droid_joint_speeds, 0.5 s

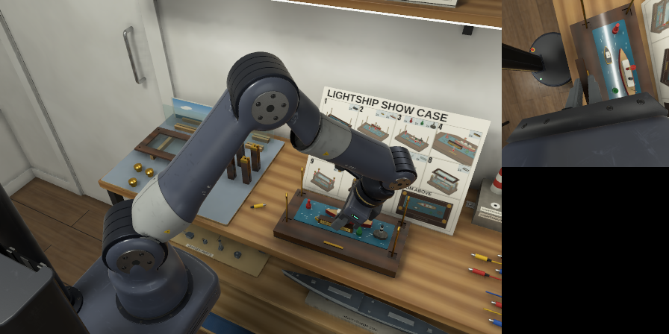R joints 50 49 77 17 75 -148, 390 -291 120, -1 44 -90, 100 2 0, 13. Torso joints 575. Base. Camera -265 -458 877, 65 39 -66, 47 -88 -6

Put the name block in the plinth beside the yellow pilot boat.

[0.00, 0.23, 0.00, 0.02, -0.21, -0.07, 1.00, 0.000, 0.000, 0.000, 0.000]
